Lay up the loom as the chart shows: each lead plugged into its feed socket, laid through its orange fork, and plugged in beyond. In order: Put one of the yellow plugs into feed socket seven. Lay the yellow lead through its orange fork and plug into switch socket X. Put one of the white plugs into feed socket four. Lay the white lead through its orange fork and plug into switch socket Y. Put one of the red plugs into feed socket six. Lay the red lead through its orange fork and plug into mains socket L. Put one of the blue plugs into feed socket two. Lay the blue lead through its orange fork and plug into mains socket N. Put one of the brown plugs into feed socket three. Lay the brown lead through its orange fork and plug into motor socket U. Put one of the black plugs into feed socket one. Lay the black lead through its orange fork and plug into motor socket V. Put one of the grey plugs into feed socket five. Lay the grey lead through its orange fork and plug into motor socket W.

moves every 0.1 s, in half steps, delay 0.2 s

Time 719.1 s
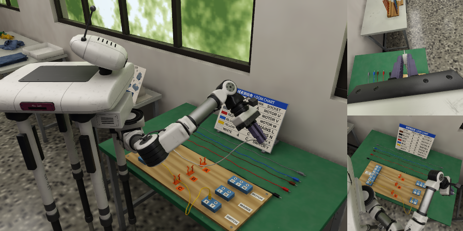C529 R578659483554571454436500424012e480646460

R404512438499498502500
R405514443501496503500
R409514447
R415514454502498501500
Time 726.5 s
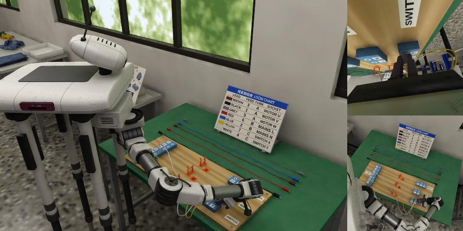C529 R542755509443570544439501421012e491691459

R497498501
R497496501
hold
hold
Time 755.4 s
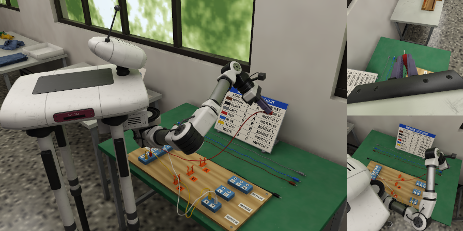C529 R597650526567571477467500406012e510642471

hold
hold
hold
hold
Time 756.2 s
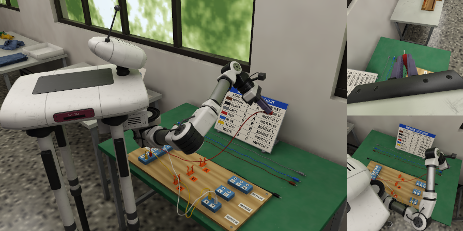C529 R597650526567571477467500406012e510642471

hold
hold
hold
hold
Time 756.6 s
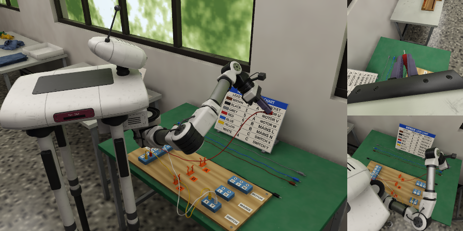C529 R597650526567571477467500406012e510642471

hold
hold
hold
hold
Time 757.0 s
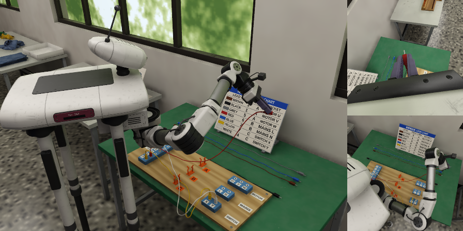C529 R597650526567571477467500406012e510642471

hold
R498516499
R499536497
R499554497
R499564497502500501500
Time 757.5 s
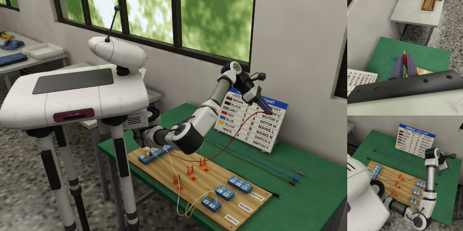C529 R597651526567571477467500406012e510643471

R498572499
R500572500501500503500
R497570501502500510500
R495564502506500518500
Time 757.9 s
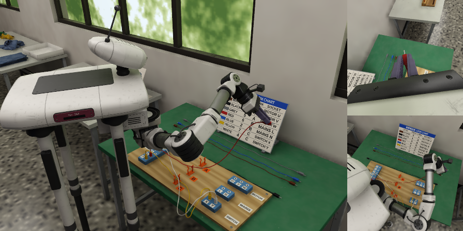C529 R597664526567571477467500406012e509649467

R487556505509500525500
R478546506512500533500
R468536508513500536500
R459530511512500538500
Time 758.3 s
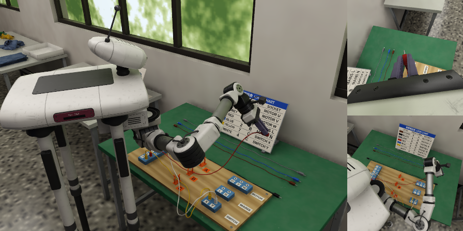C529 R596677526558579480467500406012e511654466

R452524512512500538500e500486504
R449522513512500538500e497482503
R449520513512500538500e501492503
R448522515514500538500e501494503
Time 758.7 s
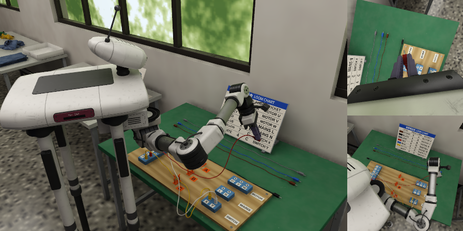C529 R587684529535593488467500405012e513655467

R448522515514500538500e497486503
R449520513512500538500e499492502
R449518513512500538500e501496503
R448518515512500538500e497492501
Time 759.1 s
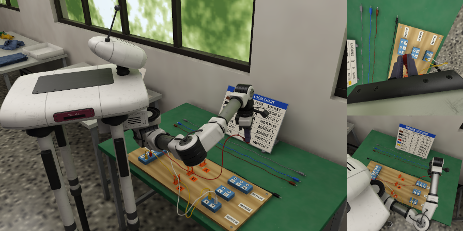C529 R577688532509600497467500405012e513653468

R448518515512500538500e499494502
R449516513512500538500
R452520512513500536500
R454526511514500534500e503516497
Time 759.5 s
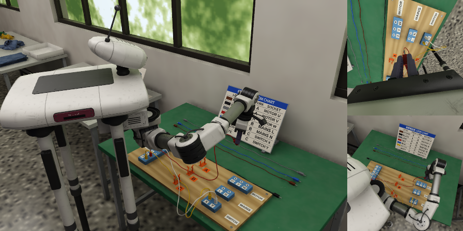C529 R566692535482598506467500405012e513651468

R459536509512500533500e501506498
R467544506509500530500e505516498
R475556503508500527500e510536496
R482566501509500525500e510530498
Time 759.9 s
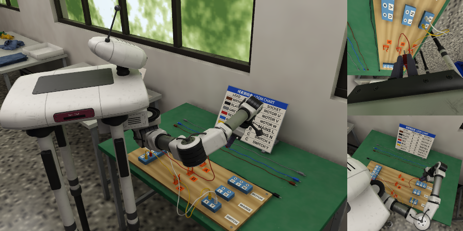C529 R555699537456589515467500405012e514655468

R488576497509500521500e509524499
R493584495508500518500e514532502
R500594494505500515500e519554501
R506598492504500512500
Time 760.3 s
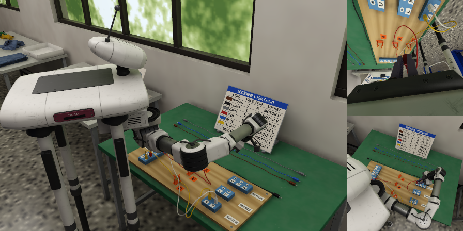C529 R552711537443580520467500405012e515660467

R508596490502500510500
R508588490503500508500
R508576490
R508564490
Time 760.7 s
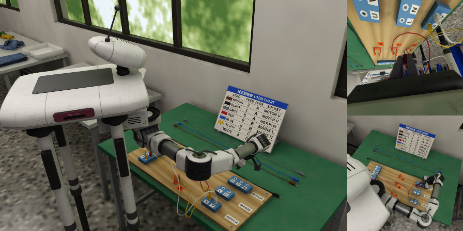C529 R552731536435572523467500405012e519672468

R507544494
R503528497500500500500
R501512498
R501504498
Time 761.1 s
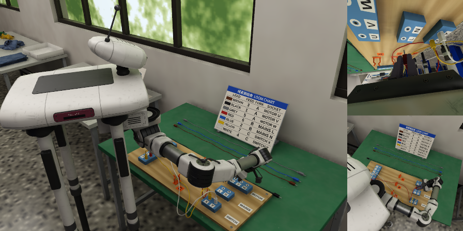C529 R554744534433571523467501405012e521680469

hold
hold
R499506497
R499514497
